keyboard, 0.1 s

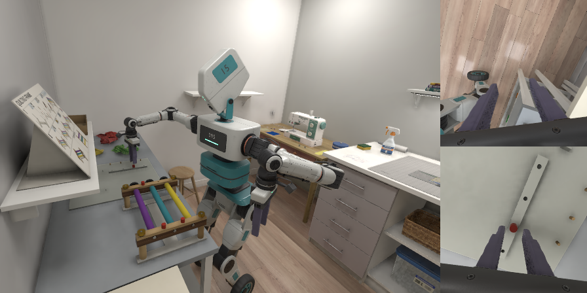R -532 642 1341, 0 100 0, -69 0 73, 34. L 176 535 641, 0 100 0, -53 0 -85, 60. Base. Camera 709, 2 35 94, 100 -7 0

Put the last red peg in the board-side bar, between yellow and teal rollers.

R> f10
